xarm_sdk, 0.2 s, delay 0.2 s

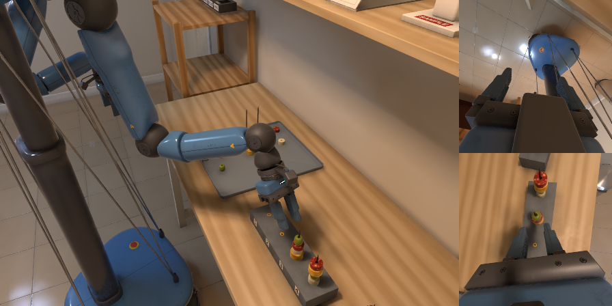R 299 -668 143, 1 -50 -87, -100 -1 -1, 34. L 180 221 132, 0 0 -100, 0 -100 0, 94. Base. Camera -167 -1077 816, 46 65 -60, 80 -60 -4
right.set_servo_cartesian([298.8, -667.8, 143.1, -179.6, -30.0, -89.4])
right.set_gripper_position(311)
left.set_servo_cartesian([180.2, 221.4, 131.9, -179.9, 0.0, 0.0])
left.set_gripper_position(850)
base.move(0.0, 0.0, 0.0)

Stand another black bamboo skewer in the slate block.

right.set_servo_cartesian([330.0, -556.8, 155.6, -179.6, -30.1, -77.4])
right.set_gripper_position(220)
left.set_servo_cartesian([180.1, 222.1, 131.7, -180.0, 0.0, 0.0])
